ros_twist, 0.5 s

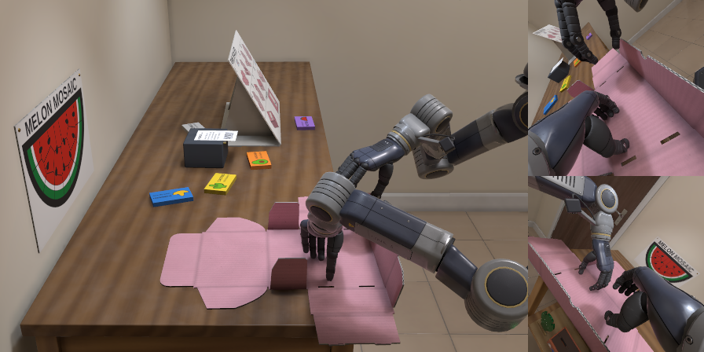R 494 -55 887, 30 15 -94, 85 41 34, 45, tips 15 20 124, 21 80 125, 4 80 125, -12 81 122, -27 83 109. L 566 47 797, 1 0 -100, 0 100 0, 53, tips 15 -13 124, 21 -80 125, 4 -80 125, -12 -81 122, -28 -83 110. Base. Camera 680 1062 1464, 1 -91 -42, -100 -1 -1

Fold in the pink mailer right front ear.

right_twist: {linear: {x: -0.137, y: -0.125, z: 0.004}, angular: {x: 0.02, y: -0.04, z: 0.18}}
right_gripper: {position: 0.051}
right_thumb: {thumb_x: 0.000, thumb_y: -0.011, thumb_z: 0.001}
right_index: {index_x: 0.000, index_y: 0.000, index_z: 0.000}
right_middle: {middle_x: 0.000, middle_y: 0.000, middle_z: 0.000}
right_ring: {ring_x: 0.000, ring_y: 0.000, ring_z: 0.000}
right_little: {little_x: 0.000, little_y: 0.000, little_z: 0.000}
left_twist: {linear: {x: 0.000, y: 0.000, z: 0.000}, angular: {x: 0.00, y: 0.00, z: 0.00}}
left_gripper: {position: 0.038}
left_thumb: {thumb_x: 0.000, thumb_y: 0.000, thumb_z: 0.000}
left_index: {index_x: 0.000, index_y: 0.000, index_z: 0.000}
left_middle: {middle_x: 0.000, middle_y: 0.000, middle_z: 0.000}
left_ring: {ring_x: 0.000, ring_y: 0.000, ring_z: 0.000}
left_little: {little_x: 0.000, little_y: 0.000, little_z: 0.000}
cmd_vel: {linear: {x: 0.000, y: 0.000}, angular: {z: 0.000}}
